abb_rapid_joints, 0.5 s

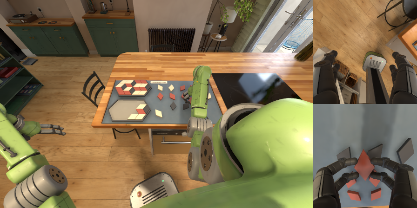R joints 36 5 52 55 121 147 24, 466 -478 61, 0 -1 -100, 49 87 -1, 26, tips 19 -22 131, 18 20 131, -18 20 131, -18 -22 131. L joints 23 0 84 31 66 -155 150, 508 381 154, 0 0 -100, 29 -96 0, 126, tips 18 74 147, 18 -74 147, -18 -74 147, -18 74 147. Torso joints 801. Base. Head -25 53. Camera 102 -32 710, 55 -25 -80, -42 -91 0
T_ROB_R: MoveAbsJ [36.0,5.4,52.3,54.9,120.6,146.6,24.3], vmax, fine, tool0;
T_ROB_R: g_MoveTo 26.0;
T_ROB_R: Set_thumb [19.0,-22.1,130.6];
T_ROB_R: Set_index [18.4,19.9,130.5];
T_ROB_R: Set_middle [-18.4,20.1,130.7];
T_ROB_R: Set_ring [-18.4,-22.0,131.1];
T_ROB_L: MoveAbsJ [23.3,0.3,83.9,31.3,65.8,-154.7,149.6], vmax, fine, tool0;
T_ROB_L: g_MoveTo 126.1;
T_ROB_L: Set_thumb [18.4,74.0,146.6];
T_ROB_L: Set_index [18.4,-74.1,146.5];
T_ROB_L: Set_middle [-18.4,-74.1,146.5];
T_ROB_L: Set_ring [-18.4,74.1,146.5];
Set_torso [800.7];
Set_base [0.0,0.0,0.0];
Set_head [-24.7,52.6];

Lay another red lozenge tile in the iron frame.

T_ROB_R: MoveAbsJ [20.9,4.9,53.5,53.7,121.0,146.9,17.4], vmax, fine, tool0;
T_ROB_R: g_MoveTo 11.1;
T_ROB_R: Set_thumb [18.9,-17.9,128.7];
T_ROB_R: Set_index [18.4,11.9,126.9];
T_ROB_R: Set_middle [-18.4,12.2,126.8];
T_ROB_R: Set_ring [-18.4,-10.9,126.1];
T_ROB_L: MoveAbsJ [23.4,0.2,84.0,31.3,65.9,-154.7,149.6], vmax, fine, tool0;
Set_base [0.1,0.1,0.0];
